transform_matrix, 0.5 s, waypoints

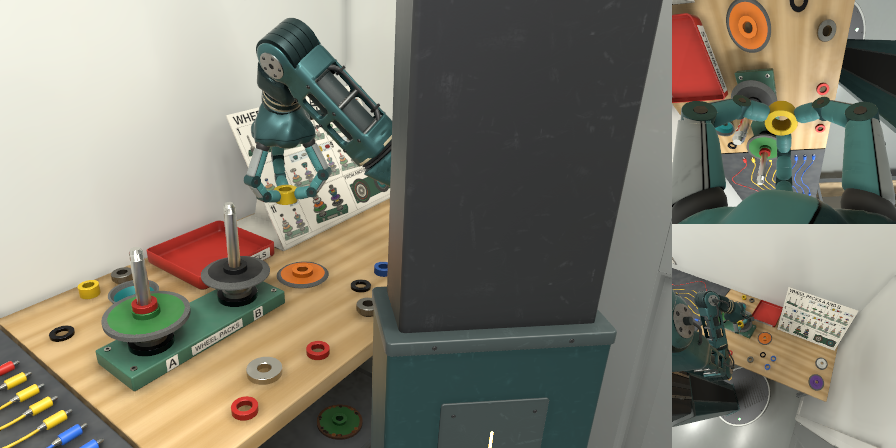R 204 217 211, 0 0 -100, -98 -19 0, 30, tips 0 -26 136, 19 11 136, -19 11 136. Base. Camera -628 198 541, 91 -6 -41, -7 -100 -1
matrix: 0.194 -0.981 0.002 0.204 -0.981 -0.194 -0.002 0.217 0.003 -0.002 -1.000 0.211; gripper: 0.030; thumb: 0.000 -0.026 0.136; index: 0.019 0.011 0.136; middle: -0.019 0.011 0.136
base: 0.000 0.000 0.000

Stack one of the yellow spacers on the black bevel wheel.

matrix: 0.372 -0.928 0.004 0.221 -0.928 -0.372 -0.001 0.304 0.002 -0.003 -1.000 0.220; gripper: 0.016; thumb: 0.000 -0.019 0.132; index: 0.008 0.004 0.128; middle: -0.008 0.004 0.129
